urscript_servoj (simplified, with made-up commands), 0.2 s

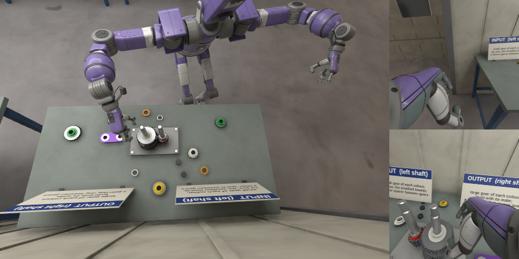R joints 108 98 -62 95 -77 55 -150, 500 -486 151, 19 45 -87, 92 -40 0, 35, tips 15 13 110, 15 81 111, 6 44 74, -10 40 66. L joints 114 92 -60 85 116 -72 5, 485 462 183, 2 -48 -87, -100 -3 0, 27, tips 17 -18 107, 17 -76 107, 7 -44 74, -10 -41 66. Torso joints 276. Base. Camera 839 -358 944, -32 16 -93, 31 95 6
right: servoj([1.8765, 1.7109, -1.0755, 1.6628, -1.3392, 0.9661, -2.6257])
right: rq_move(163)
right: set_thumb([0.015, 0.013, 0.110])
right: set_index([0.015, 0.081, 0.111])
right: set_middle([0.006, 0.044, 0.074])
right: set_ring([-0.010, 0.040, 0.066])
left: servoj([1.9915, 1.6028, -1.0450, 1.4865, 2.0310, -1.2500, 0.0834])
left: rq_move(184)
left: set_thumb([0.017, -0.018, 0.107])
left: set_index([0.017, -0.076, 0.107])
left: set_middle([0.007, -0.044, 0.074])
left: set_ring([-0.010, -0.041, 0.066])
set_torso([0.276])
set_base([0.000, 0.000, 0.0000])

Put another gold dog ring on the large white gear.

right: servoj([1.9258, 1.6549, -0.9251, 1.6307, -1.4155, 1.1569, -2.5295])
right: rq_move(164)
right: set_thumb([0.015, 0.013, 0.111])
right: set_index([0.016, 0.082, 0.112])
right: set_ring([-0.010, 0.040, 0.065])
left: set_middle([0.007, -0.044, 0.073])
set_base([0.000, 0.000, 0.0001])
